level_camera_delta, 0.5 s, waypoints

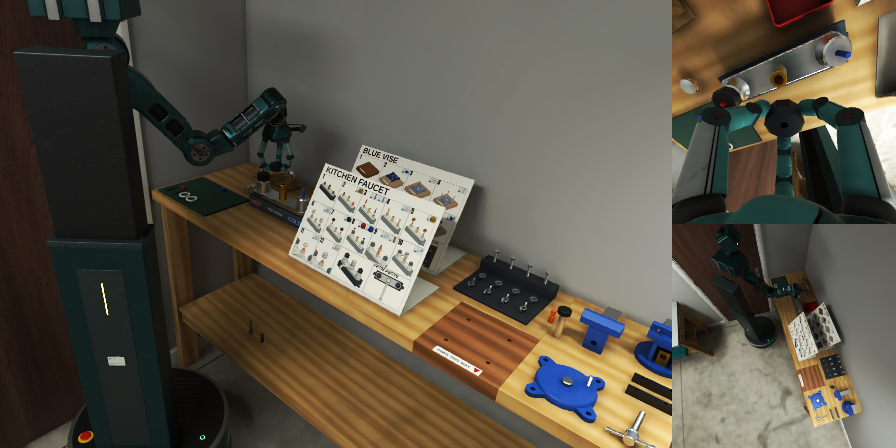R -167 598 1589, -1 100 1, -7 1 -100, 39, tips 0 -27 152, 24 14 152, -25 15 152. Base. Camera 791, 2 45 89, 100 -5 0

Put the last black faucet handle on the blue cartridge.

R587496456499538499485t500515494i481491491m521486490 B500500500
